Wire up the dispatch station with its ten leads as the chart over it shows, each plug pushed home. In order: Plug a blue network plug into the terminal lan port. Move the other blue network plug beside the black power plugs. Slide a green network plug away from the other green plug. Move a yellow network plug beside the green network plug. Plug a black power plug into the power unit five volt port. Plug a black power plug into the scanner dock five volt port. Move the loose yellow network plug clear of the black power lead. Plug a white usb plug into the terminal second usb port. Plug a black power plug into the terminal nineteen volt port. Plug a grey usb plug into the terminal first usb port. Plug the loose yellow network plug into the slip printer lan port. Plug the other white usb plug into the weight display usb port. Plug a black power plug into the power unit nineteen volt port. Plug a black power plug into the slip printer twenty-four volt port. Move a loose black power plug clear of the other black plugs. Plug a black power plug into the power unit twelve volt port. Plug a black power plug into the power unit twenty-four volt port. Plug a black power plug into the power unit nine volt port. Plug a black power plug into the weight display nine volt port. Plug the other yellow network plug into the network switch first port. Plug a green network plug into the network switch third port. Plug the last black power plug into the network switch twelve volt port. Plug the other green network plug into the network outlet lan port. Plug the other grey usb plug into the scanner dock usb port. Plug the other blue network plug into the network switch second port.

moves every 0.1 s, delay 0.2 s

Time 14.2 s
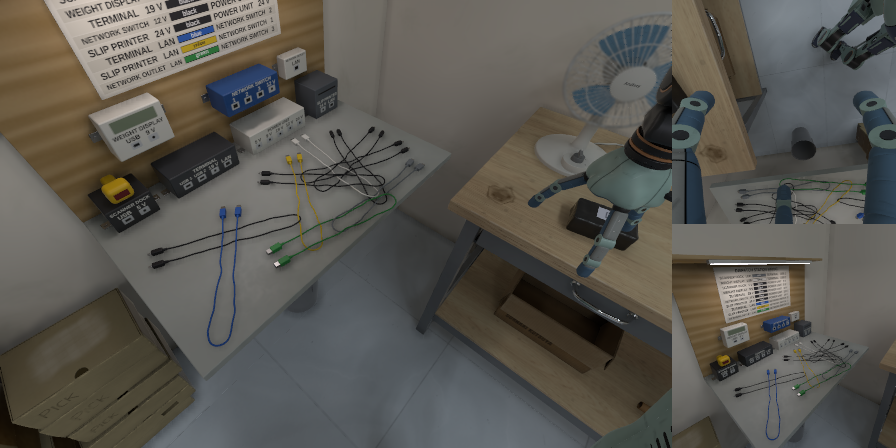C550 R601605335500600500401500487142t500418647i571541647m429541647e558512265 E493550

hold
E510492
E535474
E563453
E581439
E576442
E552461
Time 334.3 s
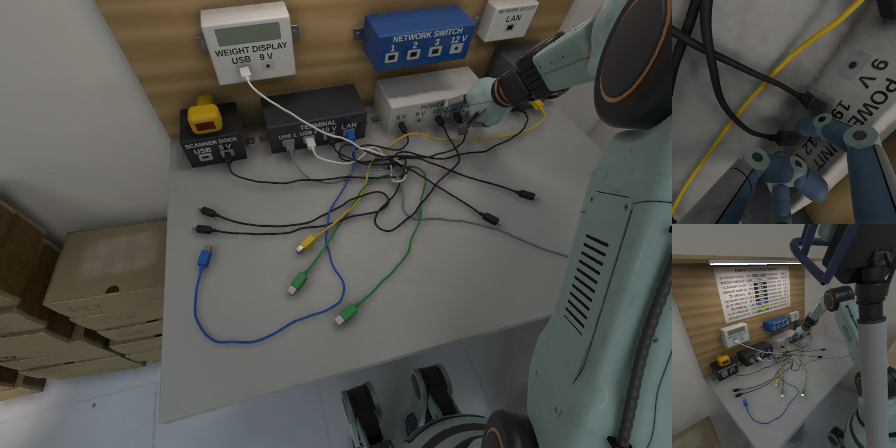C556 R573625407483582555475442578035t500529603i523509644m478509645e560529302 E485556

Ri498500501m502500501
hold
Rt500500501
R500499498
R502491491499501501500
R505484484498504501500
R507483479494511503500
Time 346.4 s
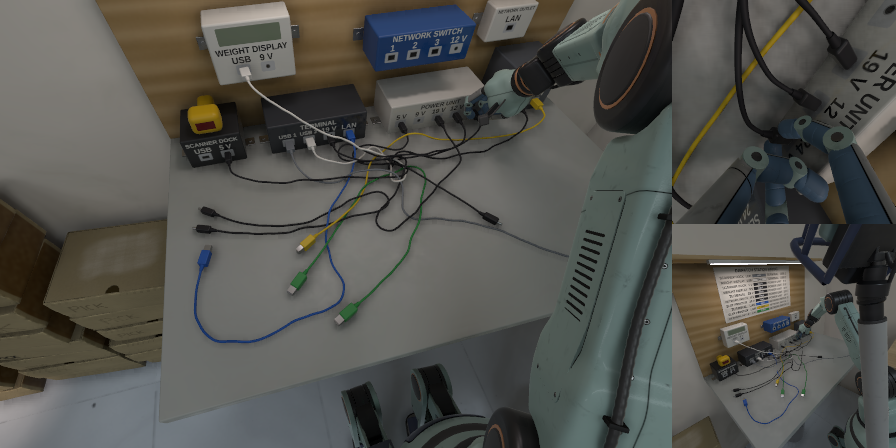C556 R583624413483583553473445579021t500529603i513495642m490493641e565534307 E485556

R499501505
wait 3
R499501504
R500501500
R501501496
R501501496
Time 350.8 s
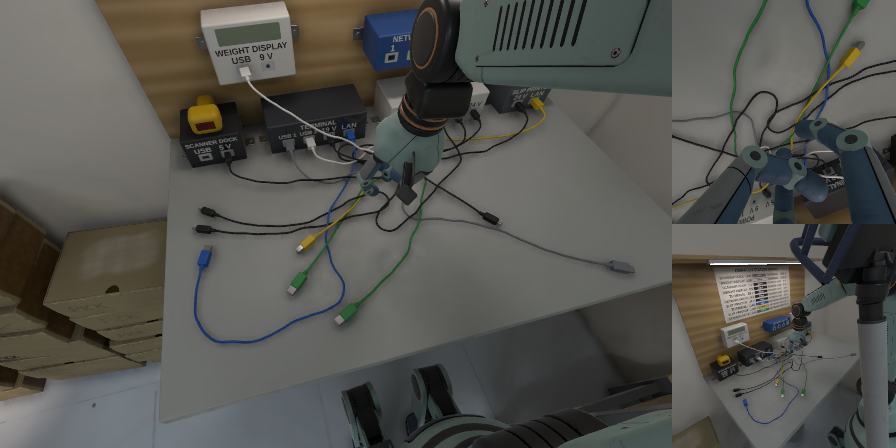C556 R521603337487598514424481562032t500529603i519510647m481511647e549507251 E485556

R439512496500487507500
R439514499502488508500
R439514501502488508500
R440514502502488508500
R438515502503488509500
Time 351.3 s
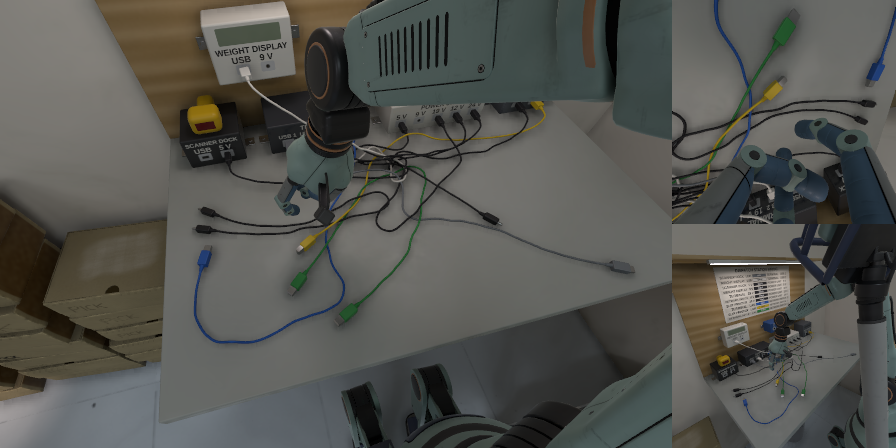C556 R485609332474596509413473541032t500529603i519510647m481511647e546508261 E485556

R439515502504488509500
R443514501504489508500
R446513501504490508500
R457511501503492506500
R470508501502494505500
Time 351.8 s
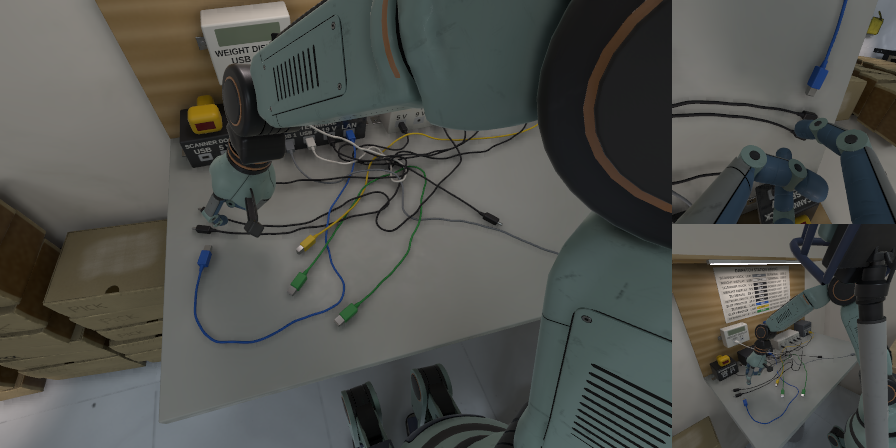C556 R456615333461592507411461522032t500529603i519510647m481511647e533514274 E485556

R484503500
hold
R499500500
hold
hold
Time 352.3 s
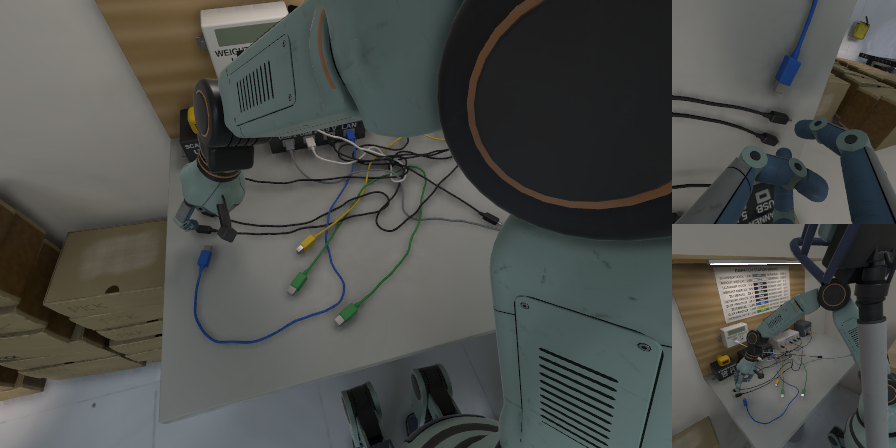C556 R442619333455589506412454513032t500529603i519510647m481511647e526518279 E485556

hold
R500508501501499501500
R499515503501499502500
R498519503501499502500
R499519502501499502500
R500518501
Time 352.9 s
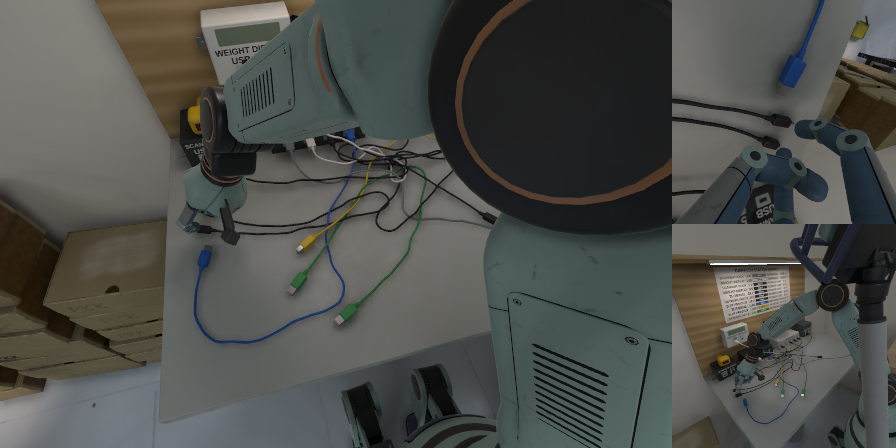C556 R442622333453588506413453511032t500529603i519510647m481511647e525519280 E485556

R500514501
R500508500
hold
hold
hold
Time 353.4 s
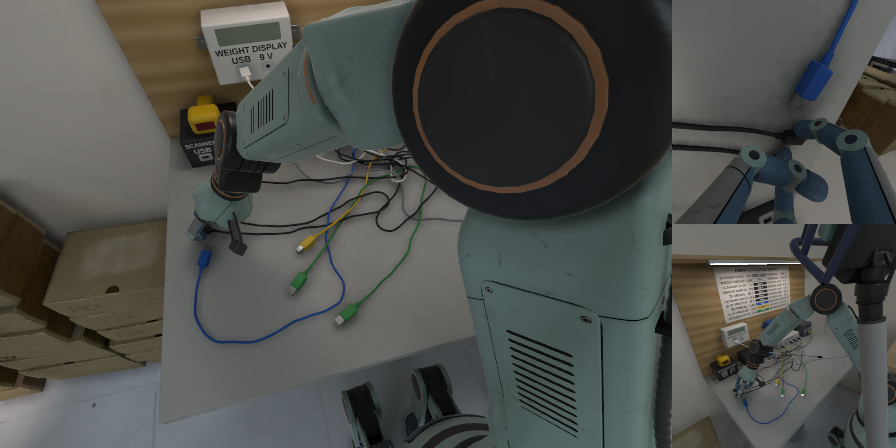C556 R442630334452587507413451510032t500529603i519510647m481511647e523522283 E485556

Ri491496500m508495500
Ri483491494m517490493
Ri483490493m518490492
Ri482490489m520489487
Ri479491487m521491487
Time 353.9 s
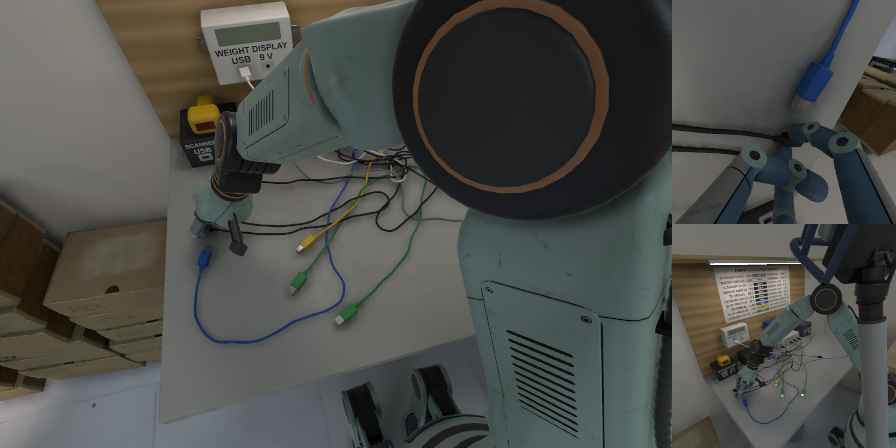C556 R442630334452587507413451510021t500529603i512506646m488506646e523522283 E485556

Ri479493487m521494487
Ri479495488
Ri480496488m520497488
Rm520497489
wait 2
R502489500
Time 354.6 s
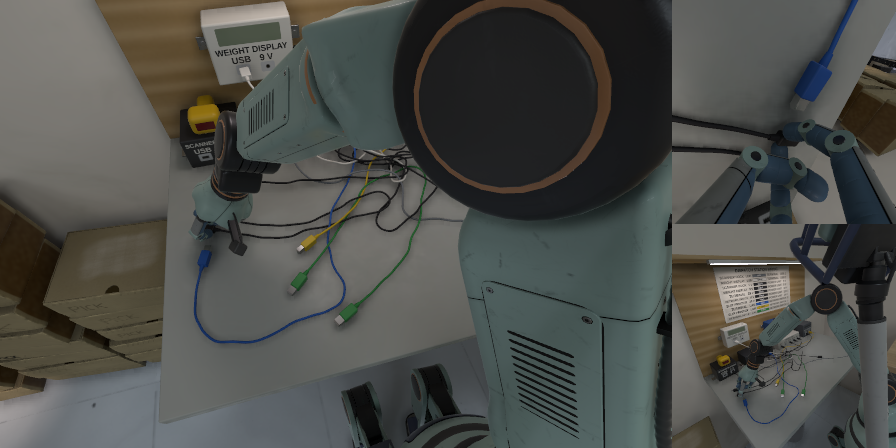C556 R442630334452587507413451510019t500529603i512501644m489501644e523522283 E485556

R507477501499502499500
R524474503499506499500
R542479504499510498500
R552482505499512497500
R555485506499513497500
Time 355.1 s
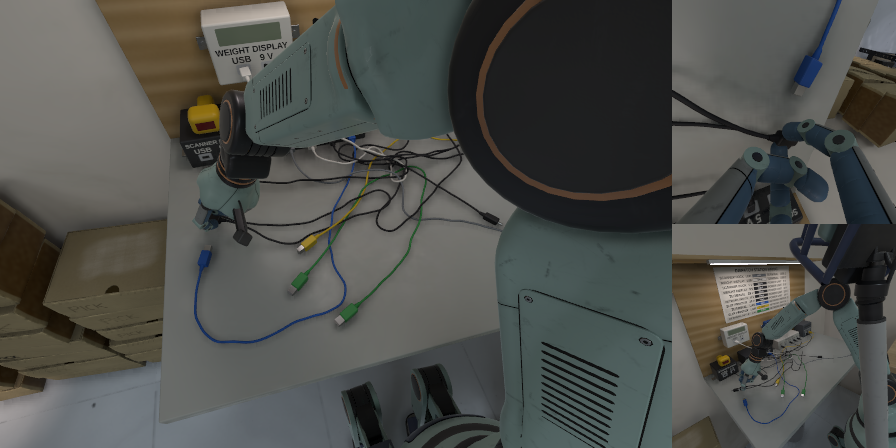C556 R449621335453588509414452516019t500529603i512500644m488501644e528518279 E485556

R555486506499514497500
R555487506499514497500
R555488508499513497500
R556488510499514497500
R555491514499514498500
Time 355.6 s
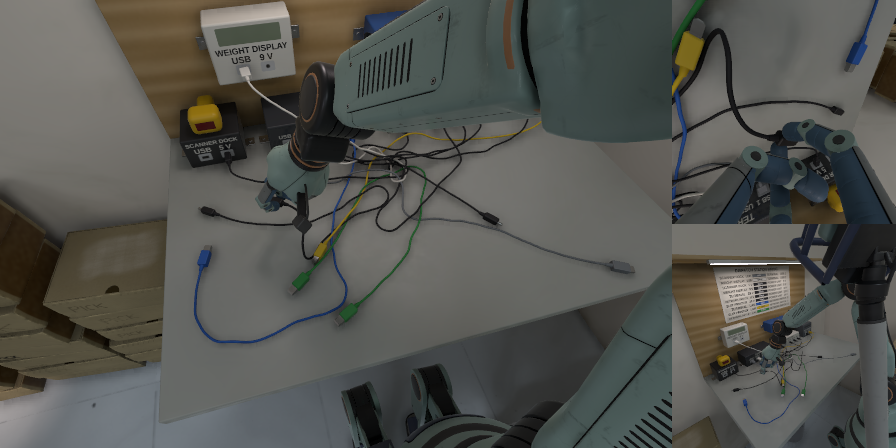C556 R478613338460590518418456537019t500529603i511500644m488501644e542510267 E485556

R553493519500514498500
R553495522500514498500
R553496524501514498500
R553497525501514499500
R553497525501514499500
